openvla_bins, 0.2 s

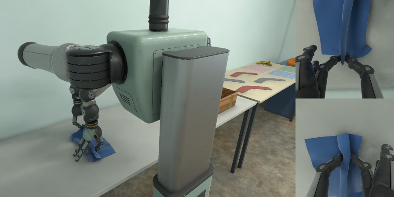R -275 270 1017, -3 92 39, -81 20 -55, 0, tips 0 -8 146, 23 93 137, 0 8 147, -23 91 139. L -380 163 1151, -1 92 40, -83 21 -52, 0, tips 0 8 145, 23 -77 145, 0 -9 146, -23 -78 145. Base. Camera 684, 2 -91 -41

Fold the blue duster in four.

128 126 127 128 128 128 0 128 128 128 128 125 130 128 128 128 128 126 129 127 126 127 129 128 128 0 128 128 128 128 128 128 128 128 128 128 128 128 128 128 128
